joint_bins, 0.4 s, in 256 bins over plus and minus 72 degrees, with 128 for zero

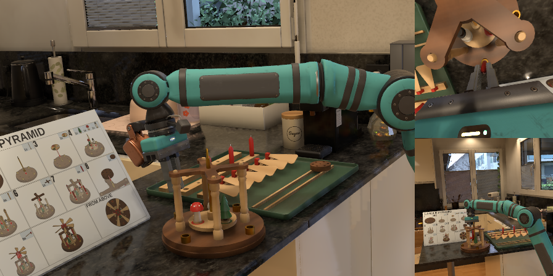R joints -21 20 68 7 101 33, 764 299 1018, -20 5 -98, 20 98 1, 13. Camera 111 1480 1469, 42 -87 -25, -91 -41 -8

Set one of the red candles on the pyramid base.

128 128 130 128 126 128 23
